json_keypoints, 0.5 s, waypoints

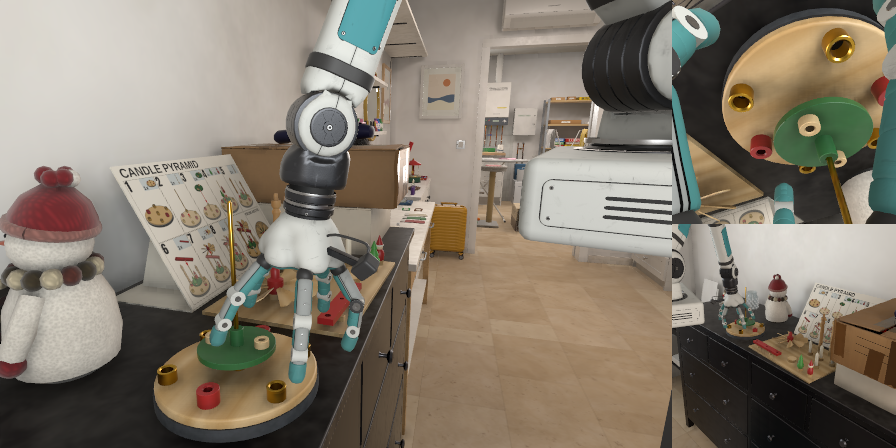R 412 252 1048, 15 6 -99, 91 39 16, 154, tips 0 -73 147, 86 -28 147, 53 73 146, -53 73 146, -86 -28 146. Base. Camera 113 638 1291, 50 -84 -22, -86 -52 0
{"arm": {"points": [394.3, 245.1, 1166.6, 333.3, 218.4, 1034.3, 490.6, 286.4, 1062.0], "thumb": [0.0, -73.3, 147.3], "index": [85.5, -28.1, 146.5], "middle": [53.3, 73.4, 146.1], "ring": [-53.2, 73.1, 146.5], "little": [-86.2, -28.0, 146.4]}, "base": [0.0, 0.0, 0.000]}

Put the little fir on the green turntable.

{"arm": {"points": [379.8, 199.4, 1176.1, 322.3, 175.4, 1047.0, 466.3, 234.8, 1067.3], "thumb": [0.0, -72.9, 146.4], "index": [73.3, -24.0, 146.8], "middle": [45.2, 62.0, 146.4], "ring": [-45.2, 62.3, 146.8], "little": [-72.9, -23.9, 146.7]}}
